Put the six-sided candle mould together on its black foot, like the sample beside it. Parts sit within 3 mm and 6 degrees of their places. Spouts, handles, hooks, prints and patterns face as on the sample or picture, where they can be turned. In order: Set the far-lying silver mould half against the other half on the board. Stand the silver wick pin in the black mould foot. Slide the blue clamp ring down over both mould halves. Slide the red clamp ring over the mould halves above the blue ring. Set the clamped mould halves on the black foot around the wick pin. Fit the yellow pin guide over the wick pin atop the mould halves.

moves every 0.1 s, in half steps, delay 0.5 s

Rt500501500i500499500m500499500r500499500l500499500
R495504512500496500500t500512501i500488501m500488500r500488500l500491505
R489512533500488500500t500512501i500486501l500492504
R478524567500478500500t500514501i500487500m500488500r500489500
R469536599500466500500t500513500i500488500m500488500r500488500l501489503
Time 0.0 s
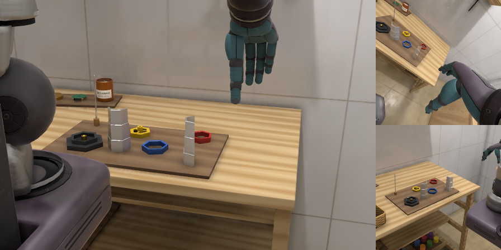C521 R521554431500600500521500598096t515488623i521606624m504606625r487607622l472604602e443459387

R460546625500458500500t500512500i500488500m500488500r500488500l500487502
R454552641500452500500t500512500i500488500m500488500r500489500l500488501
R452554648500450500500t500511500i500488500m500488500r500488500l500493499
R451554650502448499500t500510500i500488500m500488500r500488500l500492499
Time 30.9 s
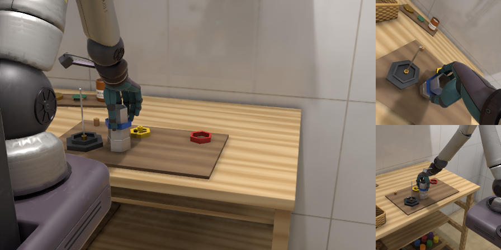C521 R456600512500600501513499599052t515514624i522580626m505580625r487572622l473574609e454475435

Rt504541488i499477495m500486497
hold
hold
hold
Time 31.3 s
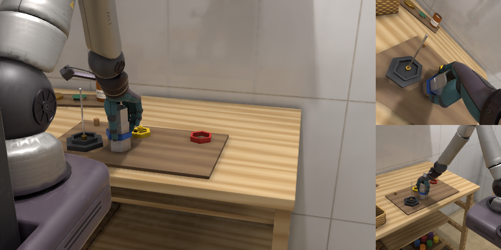C521 R456606512500600501513499599052t515514624i522580626m505580625r487572622l473574609e458479439

hold
R500510494t502521497i499488499m500493499
R500500494t500499500i500499500m500499500
R500498494t500498500i500502500m500502500r500502500l500502500
Rt500496500i500503500m500503500r500505500l500505500
R501496496t500489499i500509500m500510500r500516500l500513500
R501492498t500489500i500511500m500512500l500513500
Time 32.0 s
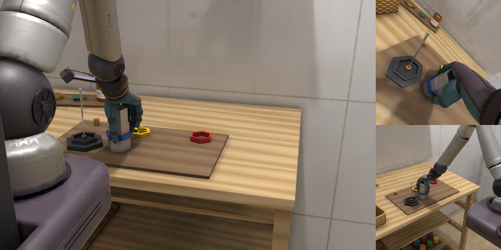C521 R456607512500600502512498599052t515513624i521579625m505580625r487572622l473574609e458480440

R499466498t500495500i500507500m500507500r500511500
R499438498t500501501i499500500m500499500
R499404498i500497500l500502499
R501388498t500502500
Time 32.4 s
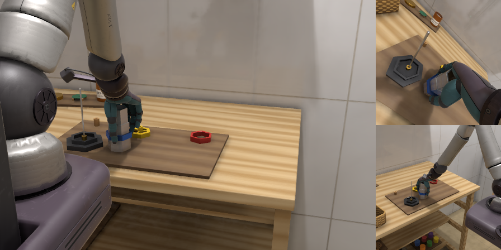C521 R456607512500600501512499599057t515510624i521583625m505583625r487574622l473576609e458479439

R501398498
R504420501
R523442506500506500500m499500500
R550456512500512500500
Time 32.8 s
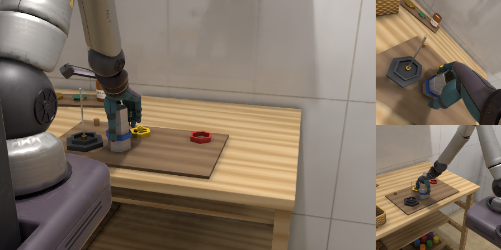C521 R456603512500600500512500599075t515502624i521592625m505592625r487589622l472589609e456477437

R588468524500524500500
R624480532500532500500
R649494539500540500500
R663506543500542500500
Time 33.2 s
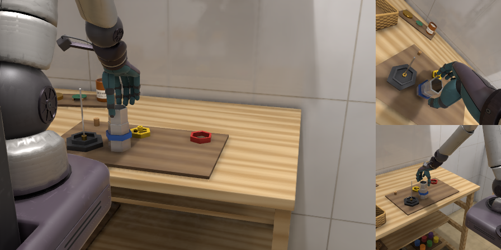C521 R456588511500600501512499599071t515504624i521589625m505590625r487589622l473588610e448469426

R665524543500544500500
R659544543500544500500
R642572537499542498500
R620594531499538498500
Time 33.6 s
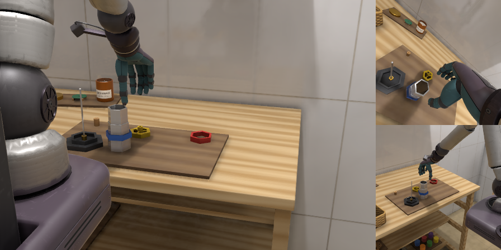C521 R466582515500600501522500597071t515504624i521589625m504590625r487589622l473588610e446469426

R583600521501528498500
R550590512501518498500
R524562503
hold
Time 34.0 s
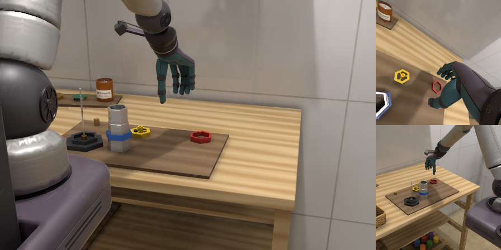C521 R491585522499600500544500590071t515504624i521589625m504590625r487589622l473588610e449476437

hold
hold
hold
hold
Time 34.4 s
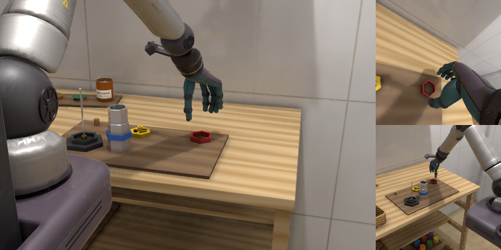C521 R507599527500600500559500581071t515504624i521589625m504590625r487589622l473588610e453488450

hold
hold
hold
hold
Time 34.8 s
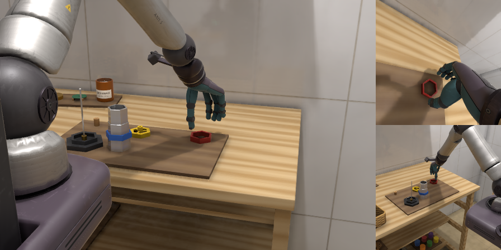C521 R508604527500600500560500580071t515504624i521589625m504590625r487589622l473588610e454491452

R498498499
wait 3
R501500498
hold
R501504498
R501520498501500502500
R501542498
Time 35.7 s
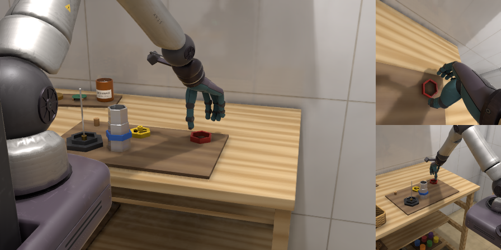C521 R508604527500600500560500580071t515504624i521589625m504590625r487589622l473588610e454491452

R504556499
R504558499500502500500
R501542498
hold
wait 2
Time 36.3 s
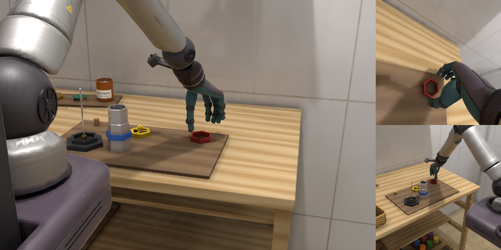C521 R508606527500600500560500580071t515504624i521589625m504590625r487589622l473588610e455492453

hold
hold
hold
Rt500506500i500495500m500495500r500496499l500498500
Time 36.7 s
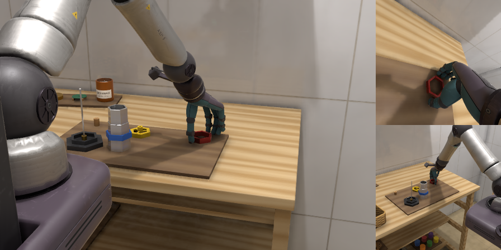C521 R508614527500600500561500579071t515504624i521589625m504590625r487589622l473588610e458496456

Rl500498500
Rt500506500i500495500m500495500r500496500l499499499
Rt500505500i500495500m500495500r500495500l499502499
Rt500505500i500495500m500495500r500495500l499503498
Rt500505500i500495500m500495500r500495500l499507498
Rt500504500i500495500m500495500r500495500l499508498
